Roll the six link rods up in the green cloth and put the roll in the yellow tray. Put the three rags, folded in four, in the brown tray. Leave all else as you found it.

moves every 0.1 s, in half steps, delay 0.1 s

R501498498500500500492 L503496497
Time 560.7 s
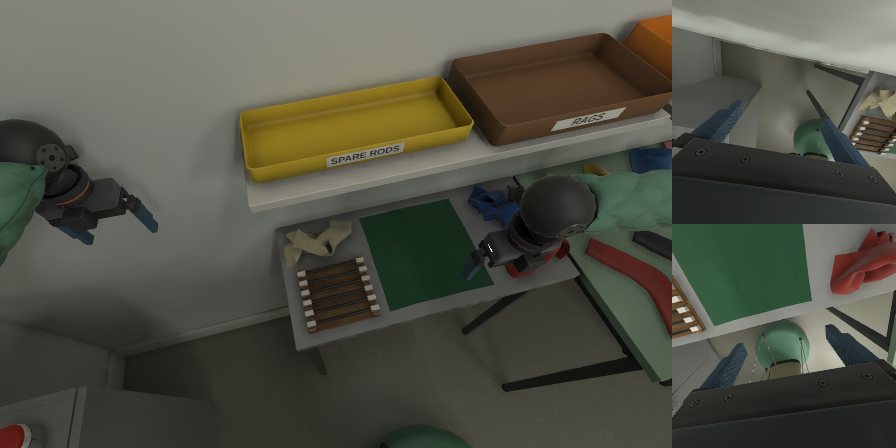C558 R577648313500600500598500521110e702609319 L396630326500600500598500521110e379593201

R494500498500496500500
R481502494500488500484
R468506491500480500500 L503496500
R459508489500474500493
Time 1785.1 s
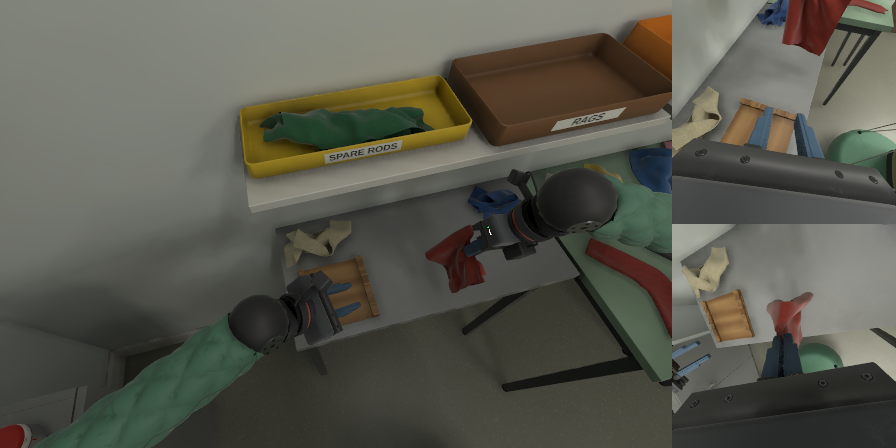C558 R565638319466593511592531523003e699635304 L507653301566563541541516410031e380614191

R509452492493496515500e522496490 L504492493
R508460494494496513500 L502494494
R508468494495498512500 L502494494503500500500
hold
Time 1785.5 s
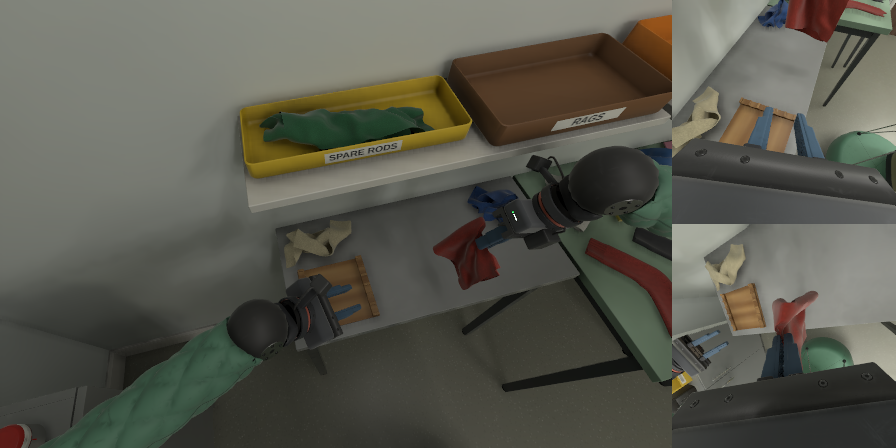C558 R567631318458591506589539523003e702633302 L507652301566562542542516411031e380614190

R503492497
hold
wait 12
L503496497
R503492500 L503492497e502492510
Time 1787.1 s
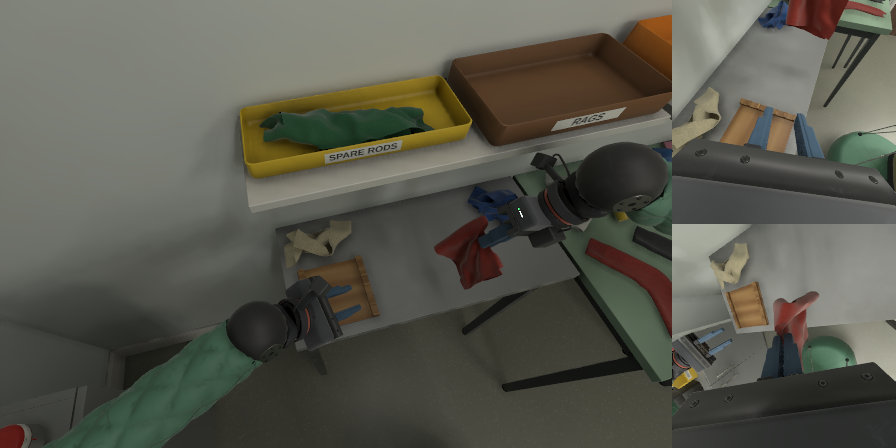C558 R567630318457590505588541523003e703633302 L507652300566561543542517411031e380614189

R503482500e497492500 L501484498e502484510
R503474497e497482500 L501474498e502478510
R503468497e497474500 L503468497e502472510
R503460497e497466500 L503458497e502464510
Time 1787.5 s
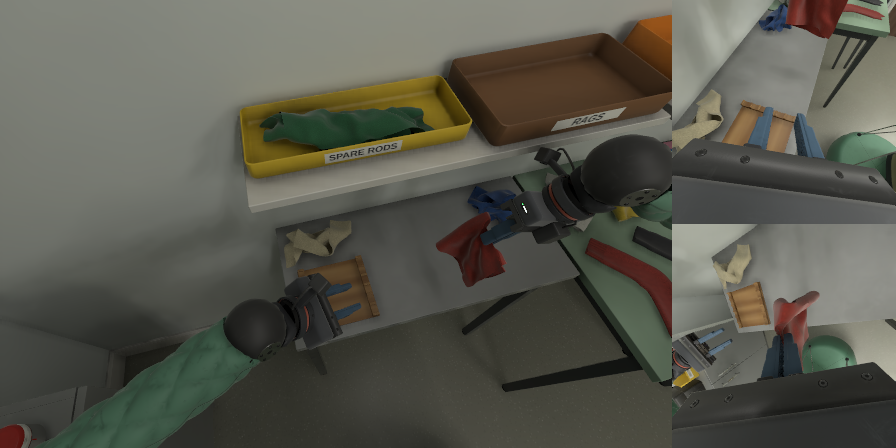C558 R567626318457590505588541523003e703631302 L507649300566561543542517411031e380611189

R501450498e497458500 L503450500e502456513
R501446498e496454502 L503446500e502452513
R503440500e495452503 L503440500e502450510
R504440498e495454503 L503440497e502452510
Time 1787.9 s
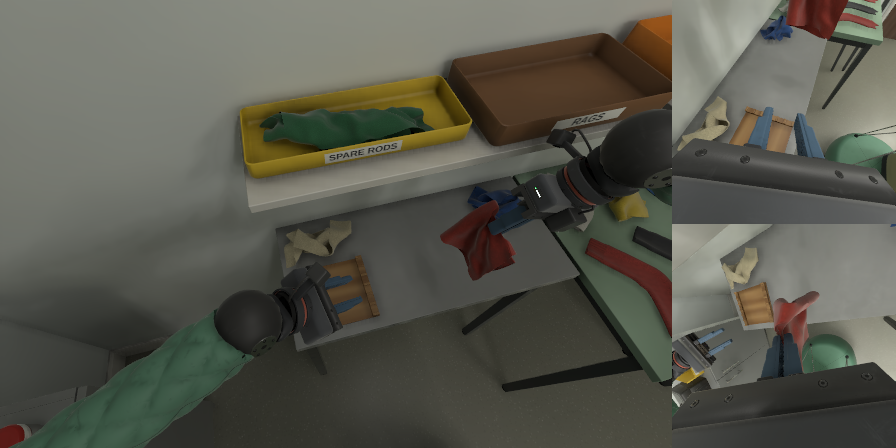C558 R567615318457590505588541523003e703619302 L507637300566561543542517411031e380599189

R503444497e495456503 L503444497e502456510
R501452498e496460502 L503452497e502460510
R501454498e496462502 L501454498e502460510
R501454498e497462500 L503454500e502458510
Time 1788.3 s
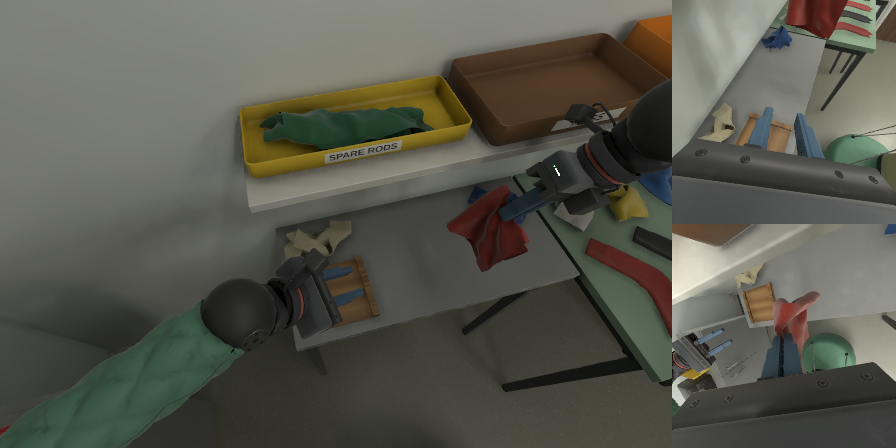C558 R567605318457590505588541523003e703611302 L507628300566562543542517411031e380592189

R503454497e497462500 L503454500e502458513
R503452497e497460500 L503452497e502456513
R503450497e497458500 L503450497e502454510
R503448497e496456502 L503448497e502454510
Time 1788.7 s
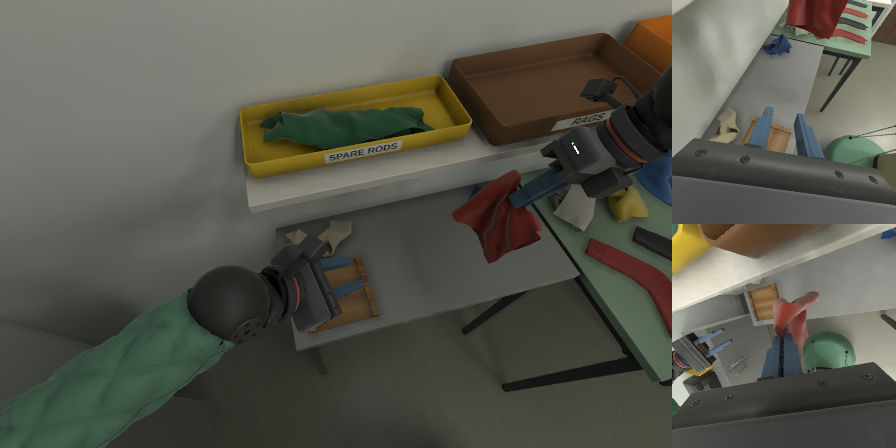C558 R567596318457590505588541523003e703602302 L507619300566562543542517411031e380583189

R501450498e496458502 L503448500e502456513
R503448500e496458502 L503448500e502456513
R503448500e496456502 L503448500e502454513
R503454497e497460500 L503454497e502456510
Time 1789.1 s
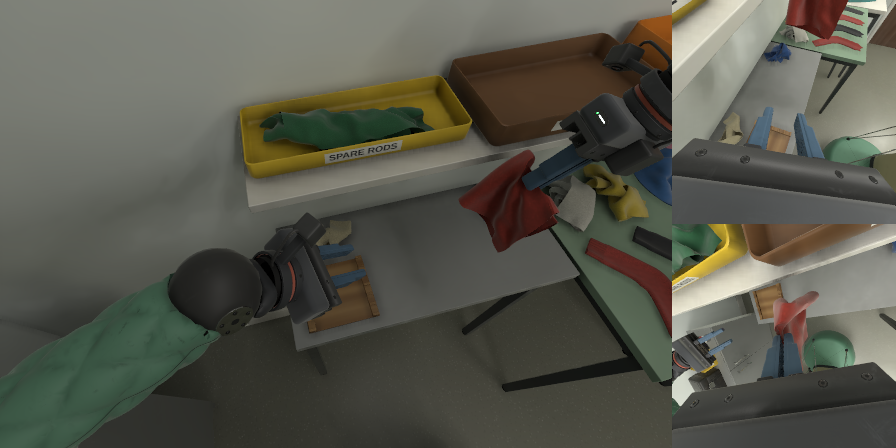C558 R567585318457590505588541523003e703589302 L507607300566562543542517411031e380570189

R503452497e496458502 L503450497e502456510
R503454497e497462500 L503454497e502458510
R504454498e497462500 L503454497e502458513
R503450497e496458502 L504450498e502456513
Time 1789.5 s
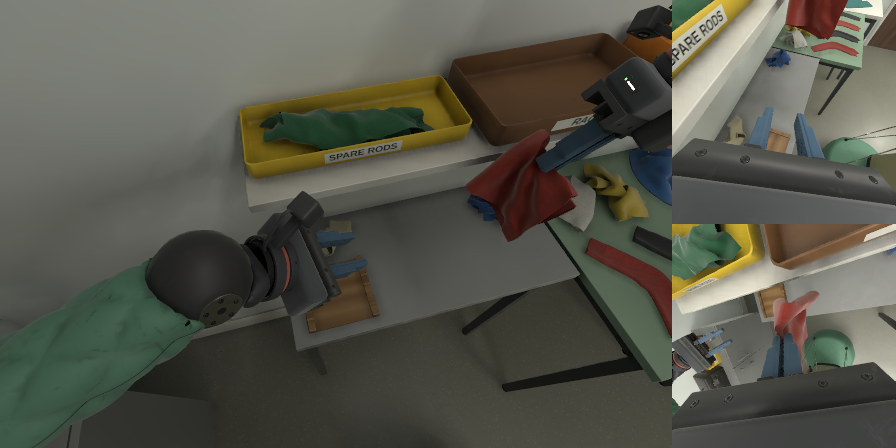C558 R567575318457590505588541523003e703580302 L507598300566561543542517411031e380561189

R503450497e496458502 L503450500e502458513
R503454497e496460502 L501454498e502458513
R503454500e496462502 L501454498e502458510
R503454500e496464502 L503454497e502460513
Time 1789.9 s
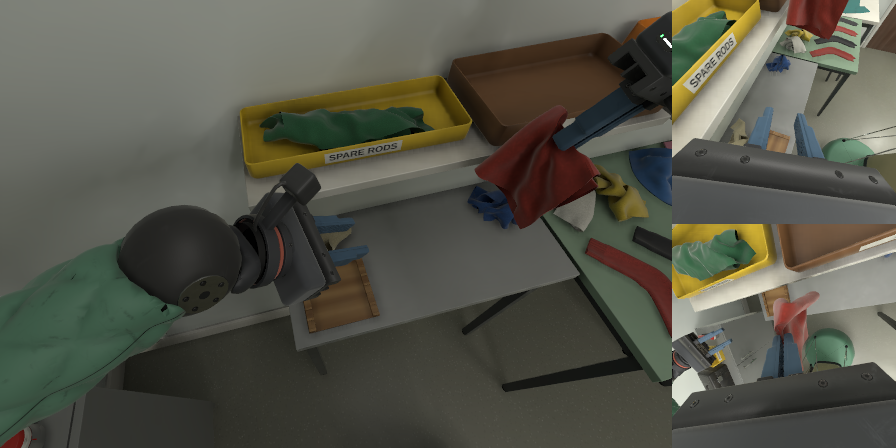C558 R567566318457590505588541523003e703571302 L507589300566561543542517411031e380551189

R503452497e496462502 L504452498e502458513
R503454497e496462502 L504454498e502458513
R503456497e496462502 L503454497e502460513
R504460498e497464500 L503460497e502462513
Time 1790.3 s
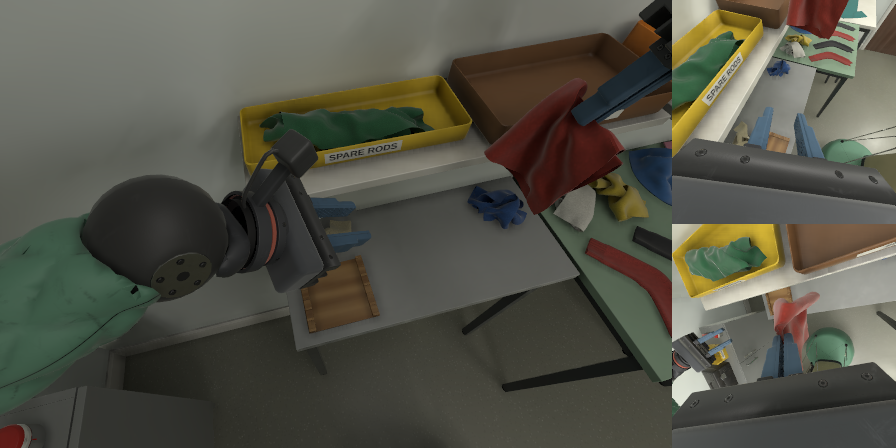C558 R567557318457590505588541523003e703561302 L507579300566561543542517411031e380542189

R503468497e498470499 L503468497e502464513
R503474497e497478500 L504476498e502474513
R504486498e497492500 L504486498e502488513
hold
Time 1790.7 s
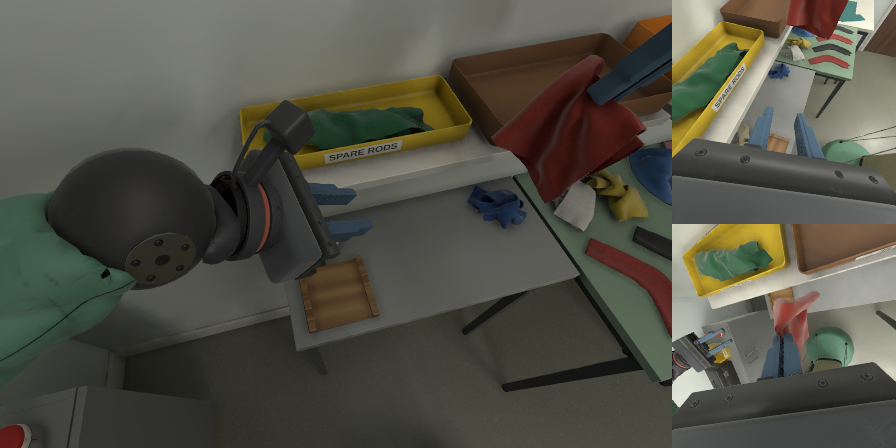C558 R567552318457590505588541523003e704556302 L507575300566561543542517411031e380536189

R503494500
hold
hold
hold
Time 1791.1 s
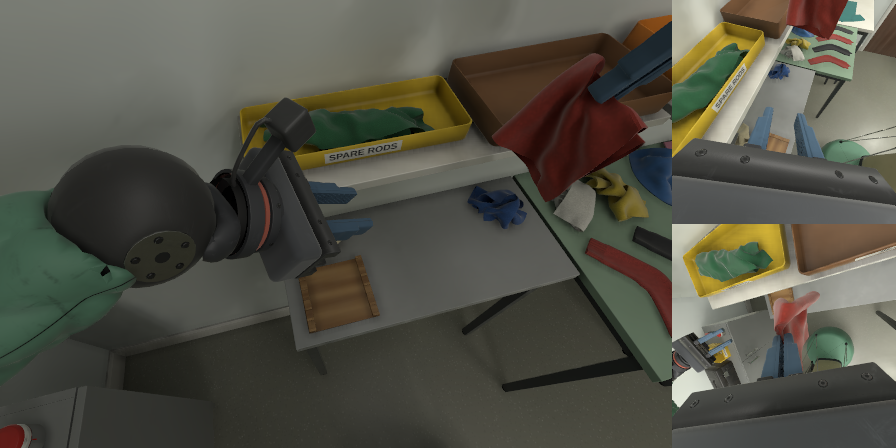C558 R567552318457590505588541523003e704556302 L507575300566561543542517411031e380536189

L503496497
R503494500
R503486508497498503500
R506478521495498503500
R508470531493498502500
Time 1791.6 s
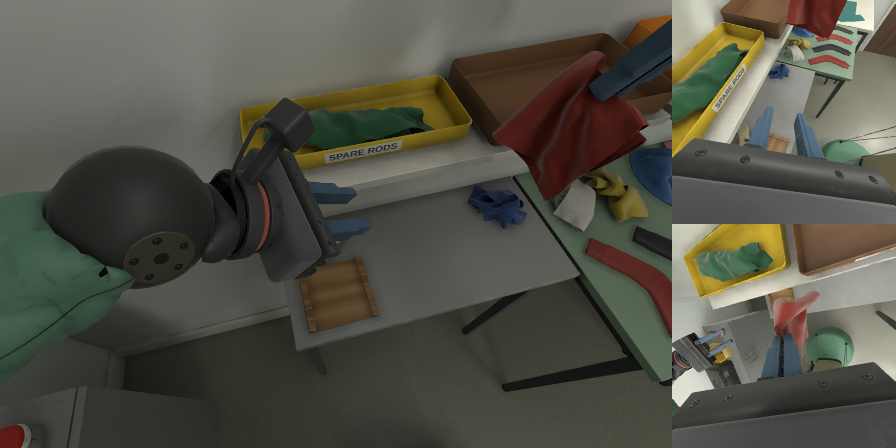C558 R567551320456590504588542523003e703556302 L507575300566561543542517411031e380536189

R508468536493498502500
R506470539495496503500
R506478542495496503500
R506486548496498502500
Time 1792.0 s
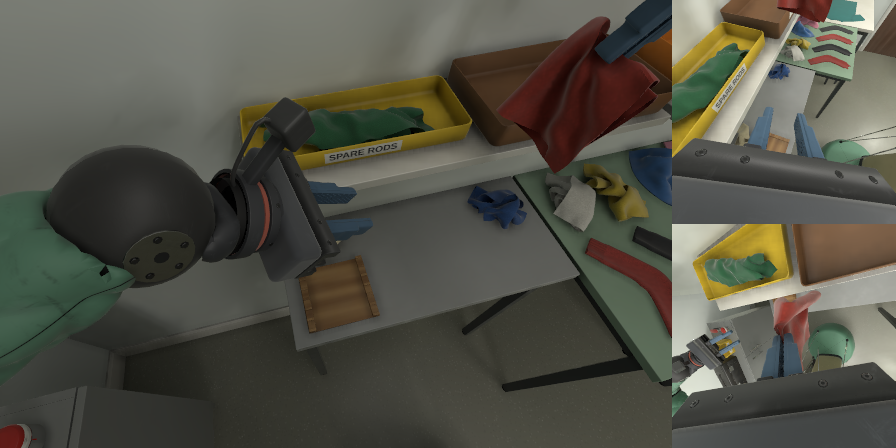C558 R568545328455589499587544523003e701554303 L507575300566561543542517411031e380536189

R507494553494498500500
R506498561
R503500566496498502500
R504498569496498502500
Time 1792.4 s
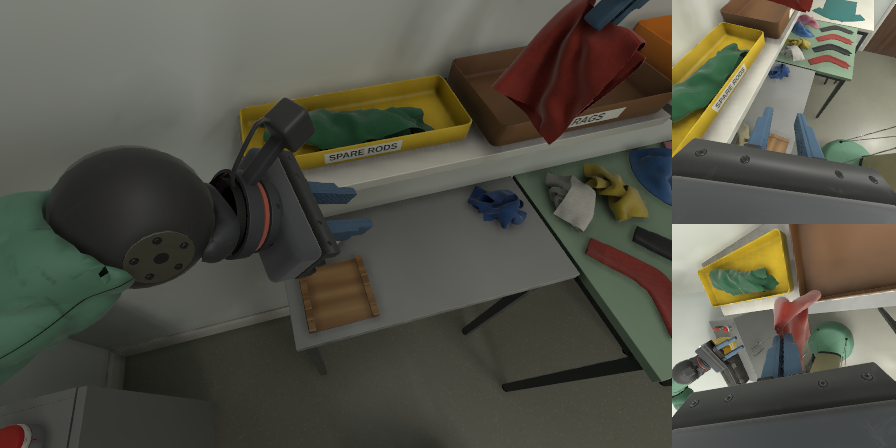C558 R568545340455589495586545523003e698555305 L507575300566561543542517411031e380536189

R504498569497498500500
R505500565497500500500
R504500556
R505500546500500500500e475496513
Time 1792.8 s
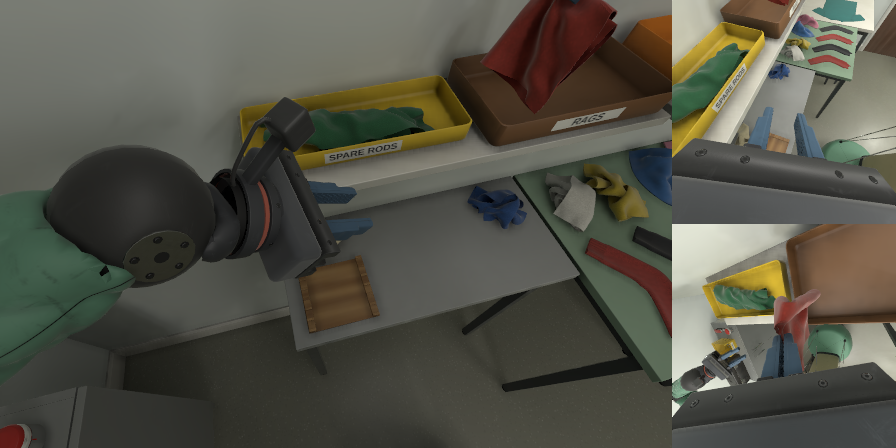C558 R568545354454588491586547522003e693555308 L507575300566562543542517411031e380536189

R505500536500498500500e480496511
R507506525
R507514517
R506524511
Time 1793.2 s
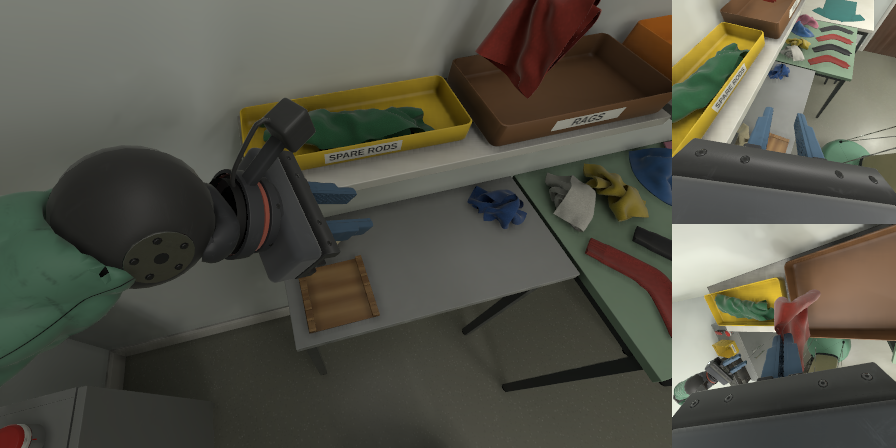C558 R569547362455589490586546523003e692554309 L507575300566561543542517411031e380536189

R505532510
R505536507
R505534507
R505530504
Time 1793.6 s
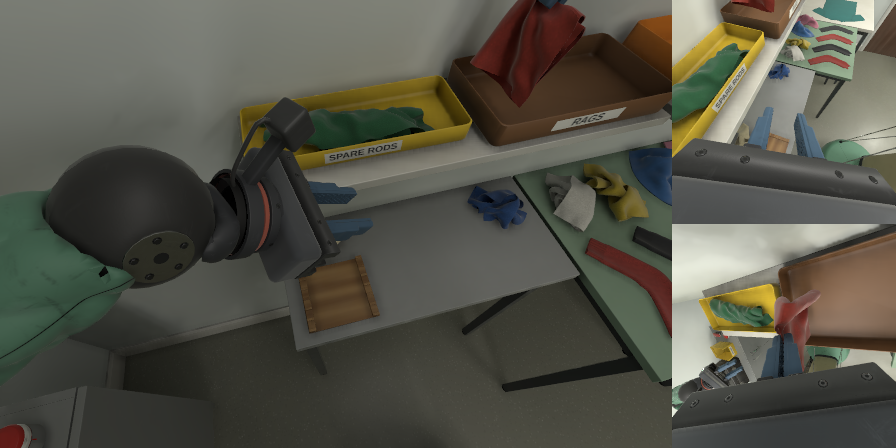C558 R570554364455589490586546523003e692558308 L507575300566561543542517411031e380536189

R505520504
R504510501
hold
hold
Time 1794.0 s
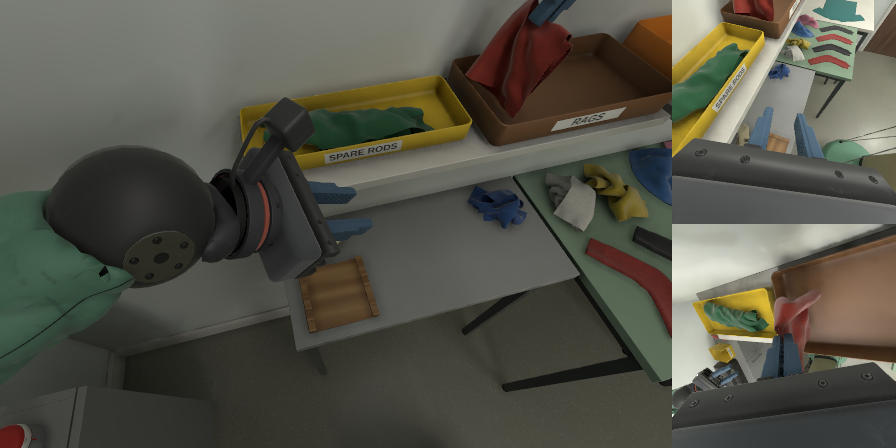C558 R570558365455589490586546523003e693560307 L507575300566561543542517411031e380536189

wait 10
R508500499
R516502500500500503500
R521504503499500504500
R524506503499500504500
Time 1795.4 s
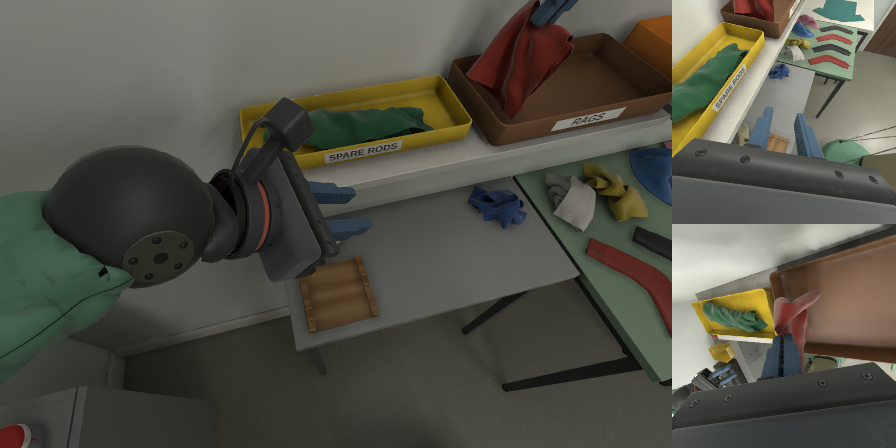C558 R571559365454588491585547523003e694560307 L507575300566561543542517411031e380536189

R526508504499500504500
R526508504499500504500
R526508504499500504500
R526510504
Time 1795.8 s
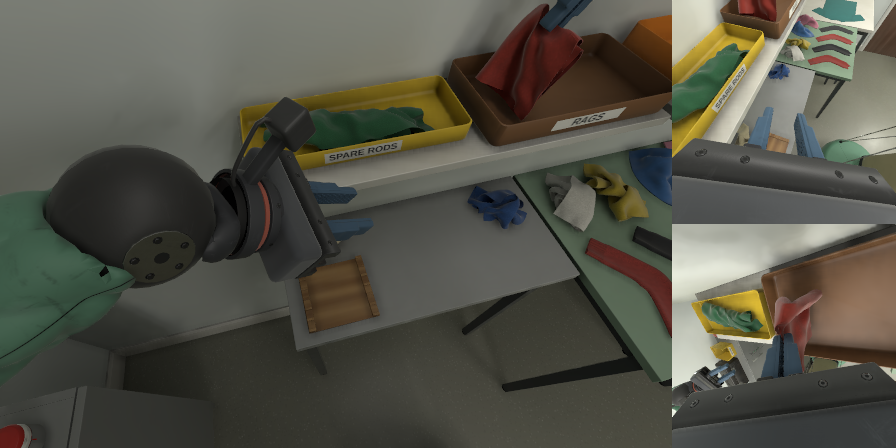C558 R576561367451587490584550522003e698562304 L507575300566561543542517411031e380536189

R527510505500500503500
R529512506499500504500
R530512505
R531516503500500503500e511508491
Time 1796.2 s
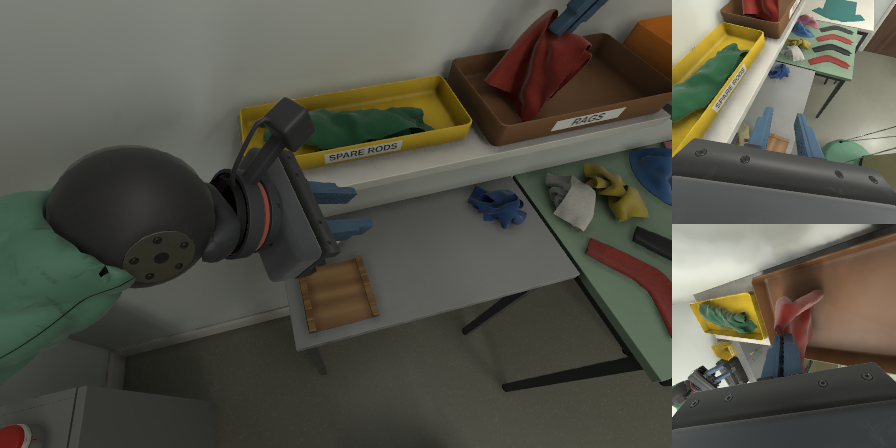C558 R581563368450586489583551522003e701564302 L507575300566561543542517411031e380536189

R530514505500500503500e509504492
R532514506
R534516506
R534516506
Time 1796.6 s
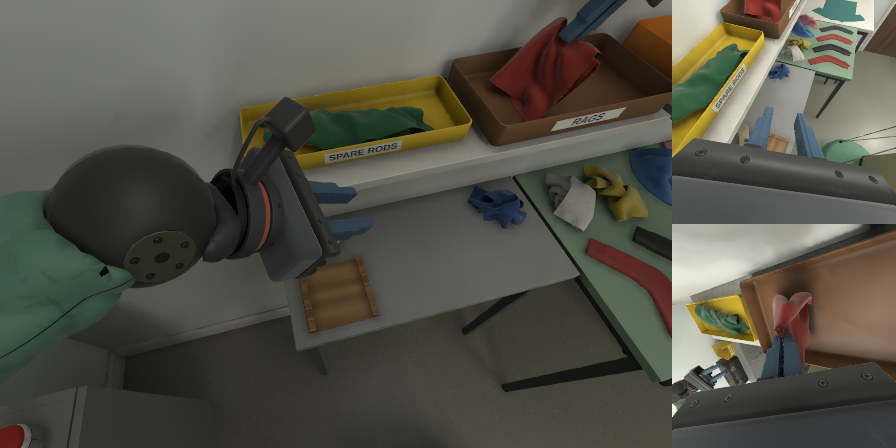C558 R587567370448585489582553522003e706565298 L507575300566562543542517411031e380536189

R537518506
R539518507
R540518508
R536516507
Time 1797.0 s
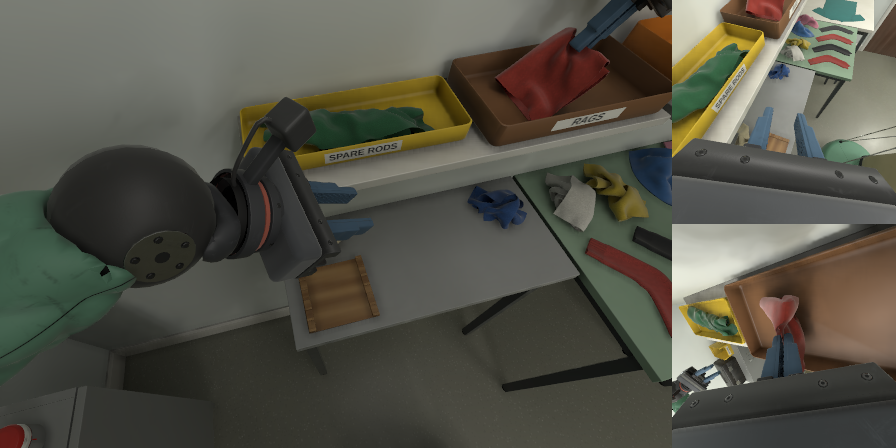C558 R594571371448585489582553522003e710566295 L507575300566562543542517411031e380536189

R530512505
R523508504
R513502500
hold
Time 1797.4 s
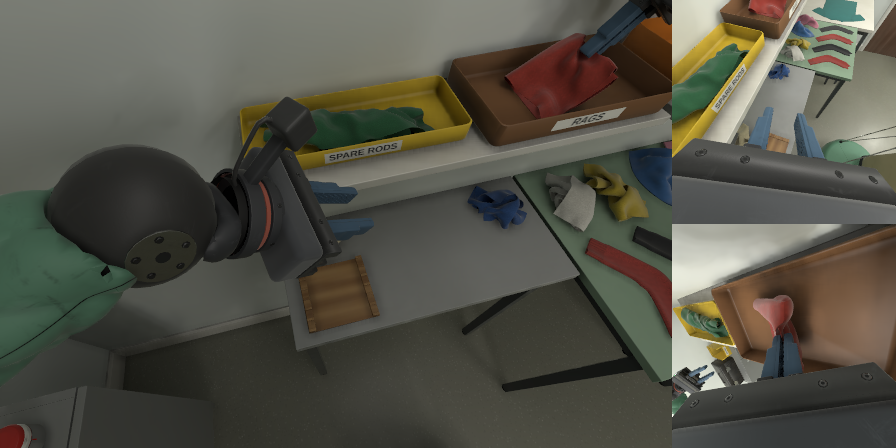C558 R601575373448585489582553522003e713567292 L507575300566562543542517411031e380536189

hold
R500498497
hold
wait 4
R508500499
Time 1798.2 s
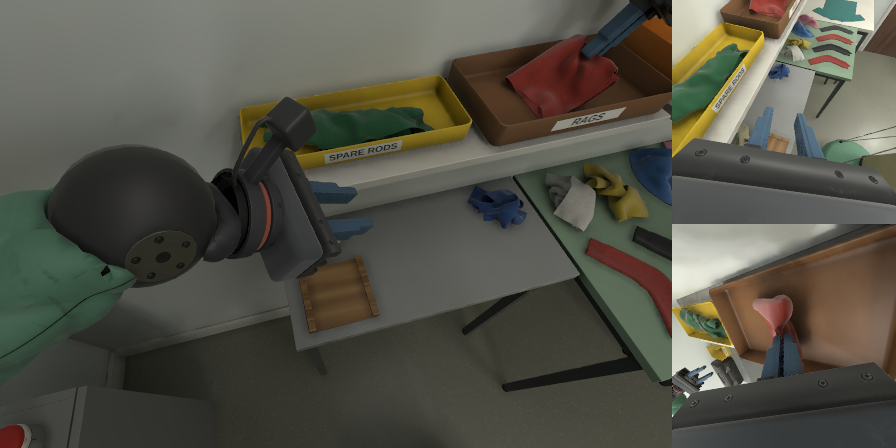C558 R601575373448585489582553522003e713567292 L507575300566562543542517411031e380536189

R517506502501500498500
R526510504
R529512504500500497500
R533512505501500496500
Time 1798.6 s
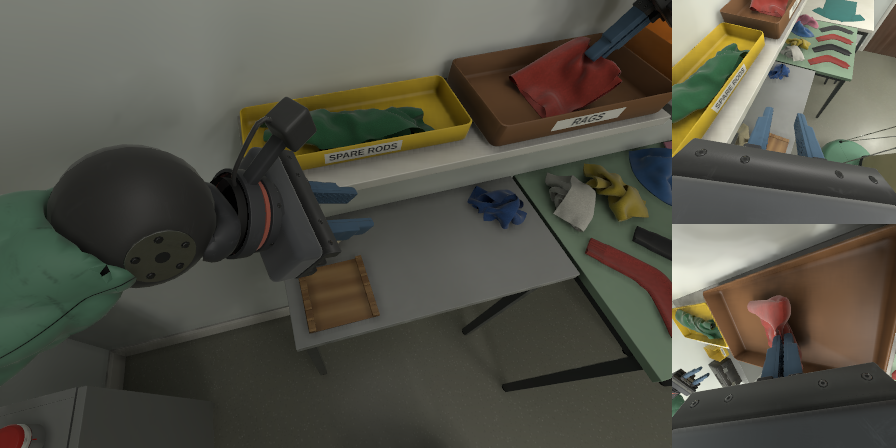C558 R605577374450586489583551522003e715567290 L507575300566562543542517411031e380536189

R533514505501500496500
R530514505501500496500
R529514506501500496500
R526512507501500496500
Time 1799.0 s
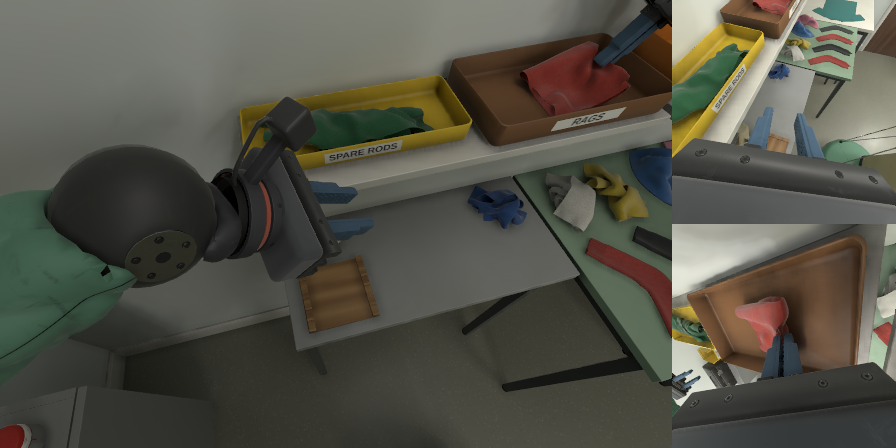C558 R611580376452587490584549522003e717567289 L507575300566562543542517411031e380536189

R524512505502500494500e497498503
R526512504501500493500e500492503
R524510503501500493500e496496505
R524510503501500493500
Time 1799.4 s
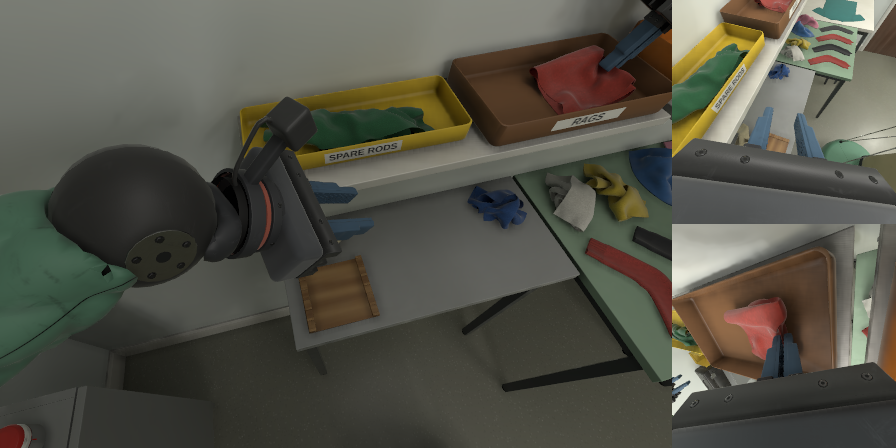C558 R617584377457590491587544523003e719565287 L507575300566562543542517411031e380536189

R520510504502500494500
R519508503502500494500
R513506500501500496500
hold
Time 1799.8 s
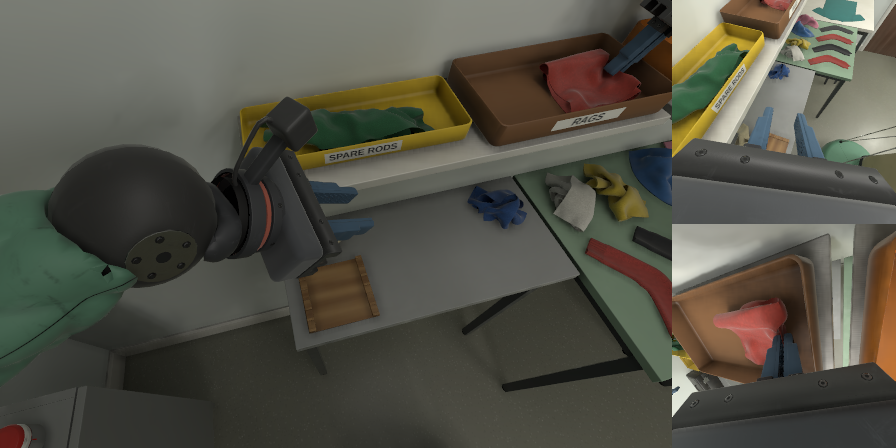C558 R621586378460591492588541523003e720565287 L507575300566562543542517411031e380536189

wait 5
R500496497
hold
hold
R497496497500500500510
R495494496
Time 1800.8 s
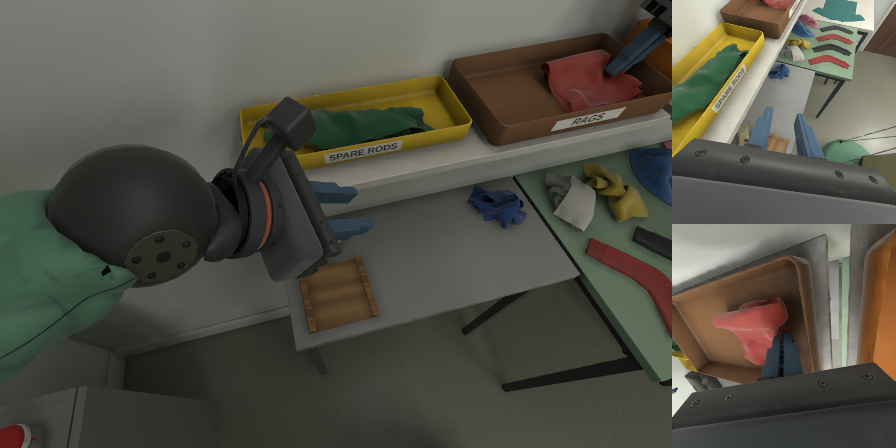C558 R621586378460591492588541523003e720565287 L507575300566562543542517411031e380536189

R495494496
R495494496500500500510
hold
hold
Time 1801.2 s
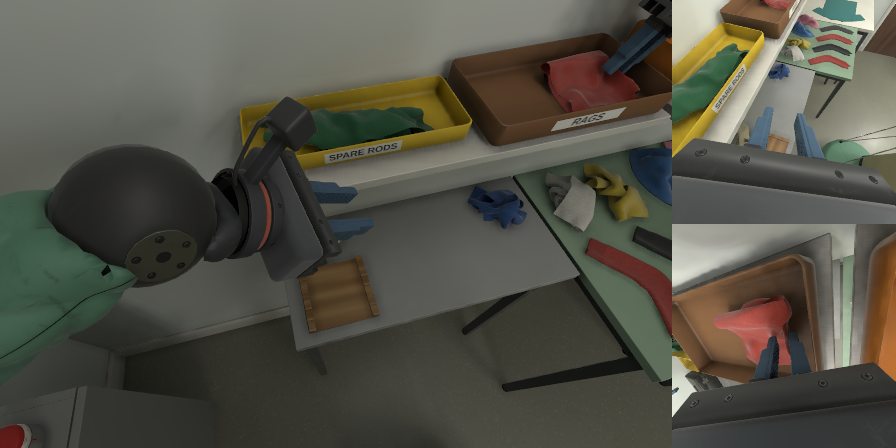C558 R620586378460591491588540523016e720565287 L507575300566562543542517411031e380536189

R504494498
R506488500
R508482499
R510478498500500500503
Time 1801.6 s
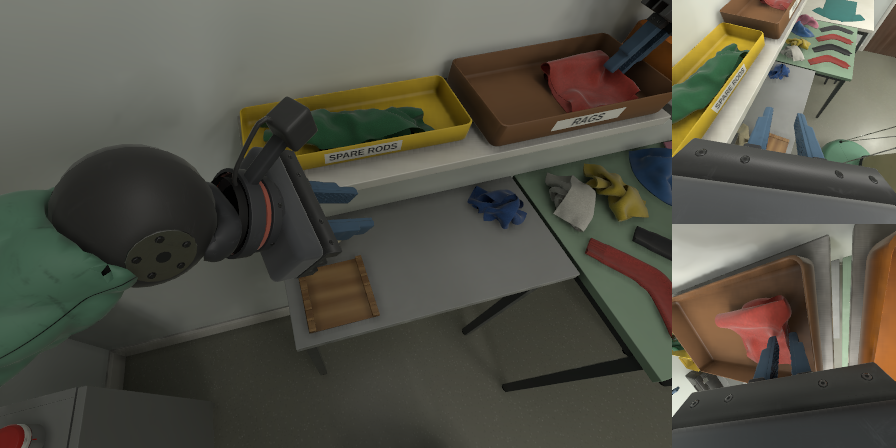C558 R620584378460591491588540523016e720565287 L507575300566562543542517411031e380536189

R511474499
R507472498503500500505
R502470494
R498466487503502500503
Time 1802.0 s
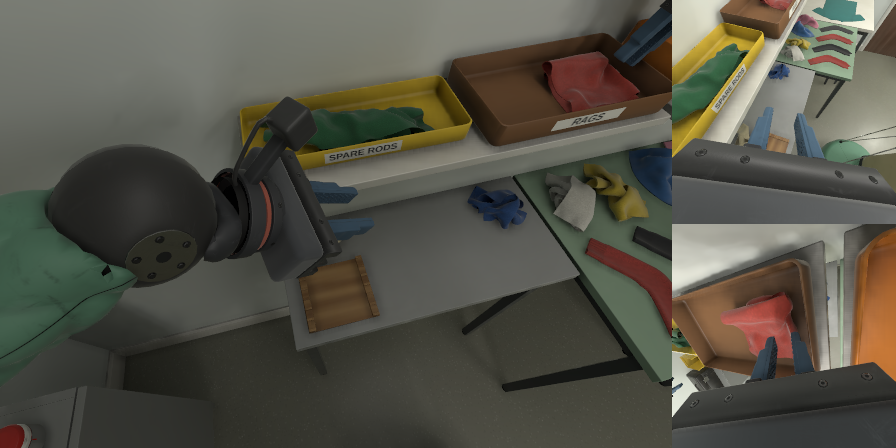C558 R622579378461592492589540523021e720563287 L507575300566562543542517411031e380536189

R494462482504502498500
R493460475507502498503
R492460472508504499500
R492462472508504499503
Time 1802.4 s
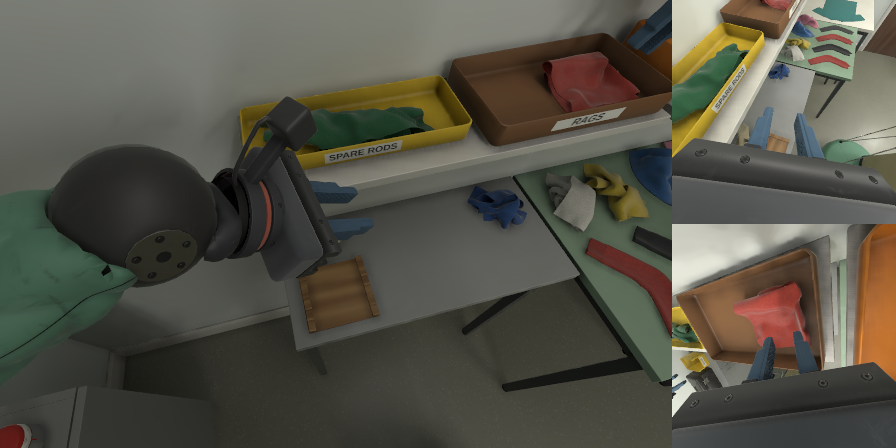C558 R621572375461592496589538524027e722561287 L507575300566562543542517411031e380536189

R493466475507502498500
R494474482504502498500
R496484489
hold
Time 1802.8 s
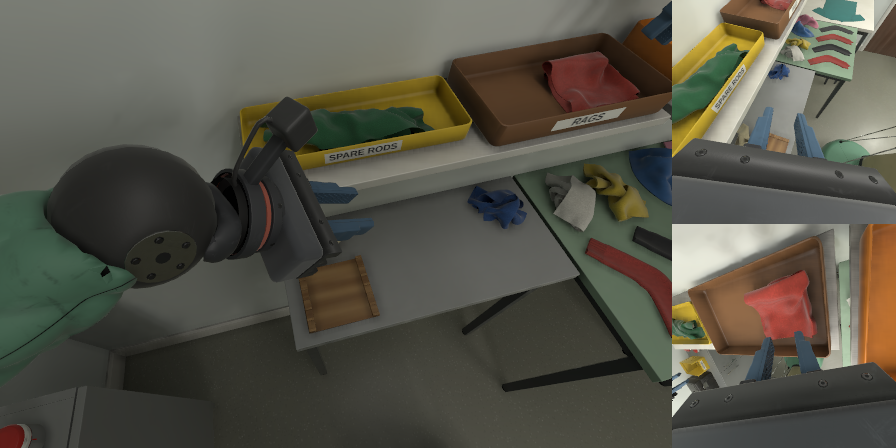C558 R619567371462593501590536523030e724559285 L507575300566562543542517411031e380536189

hold
hold
R497492476506500500503
R495488454508502499507e517490486
R492482435511504496500e523490480
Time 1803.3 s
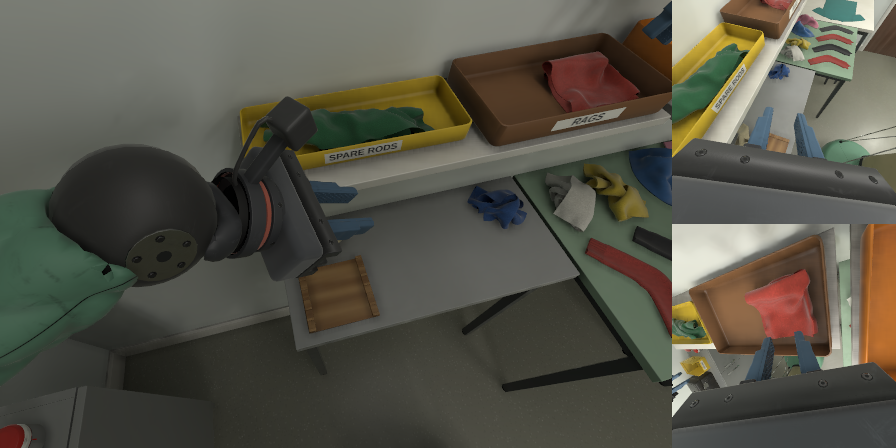C558 R619566368462593503590536524037e727558283 L507575301566562543541517411031e380536189

R491480428512504495503e519494482
R488484429512504495500e520496480
R486492430511504496503
R484498436511504496500
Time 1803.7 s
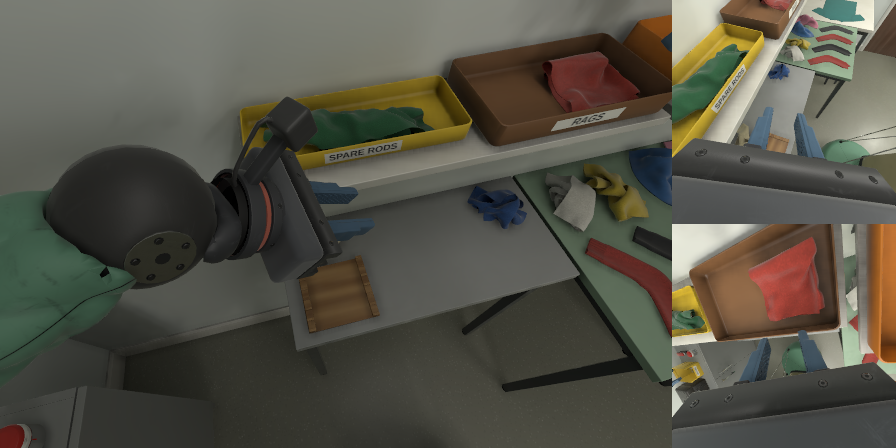C558 R617563354466593513592531524043e732555277 L507575300566562543542517411031e380536189

R481504436511504496500
R478510436512506495500
R477514438512506495505
R476516439510506495500
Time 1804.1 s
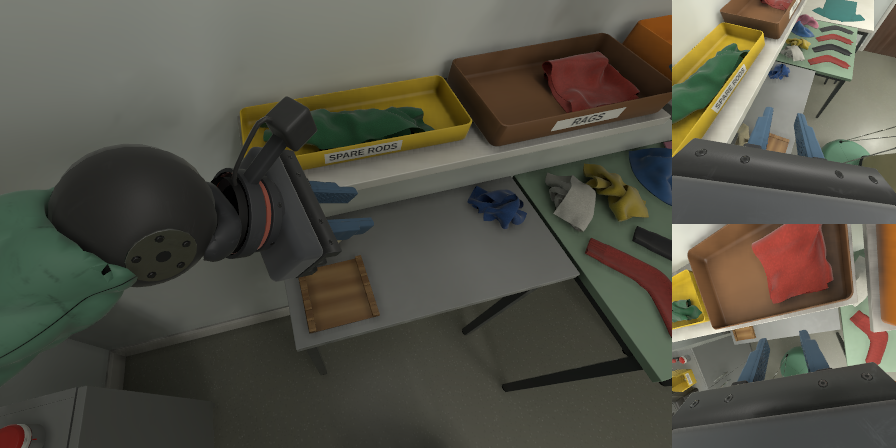C558 R613565343469593521594526523043e735555274 L507575300566562543542517411031e380536189

R479516445510504495500
R483514456508504497500
R486512467505502497500
R491506479
